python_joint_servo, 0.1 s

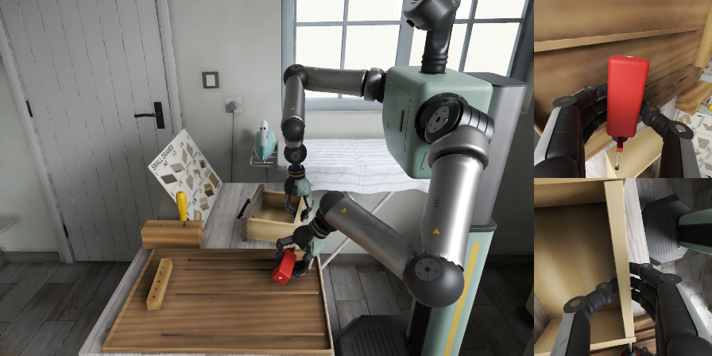R joints 96 25 -117 116 -65 -2 12, 399 -97 60, -7 1 -100, -97 22 7, 8, tips 0 -12 143, 23 13 146, 0 13 147, -23 14 147. L joints 27 52 -54 131 -59 -62 -65, 451 164 50, 56 -12 -82, 80 -19 57, 35, tips 0 28 145, 23 -25 146, 0 -25 146, -23 -26 146. Torso joints 756. Base. Camera 483 1022 725, 2 -91 -42, -100 -2 -2
right.servo_j([1.673, 0.433, -2.047, 2.029, -1.127, -0.034, 0.202])
right.gripper.move(0.008)
right.move_thumb(0.000, -0.012, 0.143)
right.move_index(0.023, 0.013, 0.146)
right.move_middle(0.000, 0.013, 0.147)
right.move_ring(-0.023, 0.014, 0.147)
left.servo_j([0.471, 0.908, -0.940, 2.285, -1.032, -1.082, -1.138])
left.gripper.move(0.035)
left.move_thumb(0.000, 0.028, 0.145)
left.move_index(0.023, -0.025, 0.146)
left.move_middle(0.000, -0.025, 0.146)
left.move_ring(-0.023, -0.026, 0.146)
torso.move(0.756)
base.move(0.000, 0.000, 0.000)

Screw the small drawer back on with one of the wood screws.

right.servo_j([1.663, 0.429, -2.055, 2.021, -1.120, -0.049, 0.199])
right.gripper.move(0.000)
right.move_thumb(0.000, 0.018, 0.124)
right.move_index(0.023, -0.006, 0.138)
right.move_middle(0.000, -0.008, 0.137)
right.move_ring(-0.023, -0.006, 0.138)
left.servo_j([0.476, 0.896, -0.940, 2.284, -1.054, -1.089, -1.119])
left.gripper.move(0.021)
left.move_thumb(0.000, -0.008, 0.128)
left.move_index(0.023, -0.006, 0.140)
left.move_middle(0.000, -0.006, 0.140)
left.move_ring(-0.023, -0.005, 0.139)
